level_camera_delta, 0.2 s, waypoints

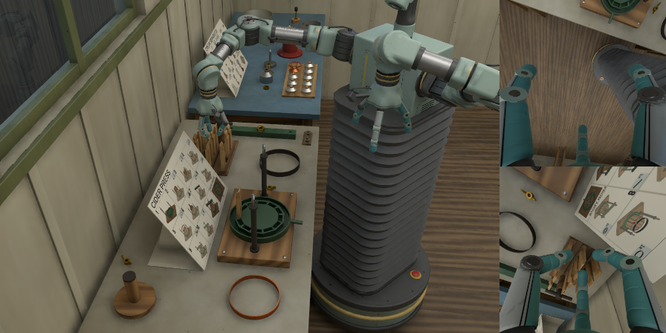R -163 960 1513, 0 100 -1, -99 1 16, 35, tips 0 -26 146, 22 13 146, -22 13 146. L 333 714 1110, 0 100 0, -62 0 79, 142, tips 0 82 147, 71 -41 147, -71 -41 147. Base. Camera 1926, -1 60 80, 100 2 0

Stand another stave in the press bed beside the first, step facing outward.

R478516556501501500500t500500500i500500500m500500500 L500500500 B500500500
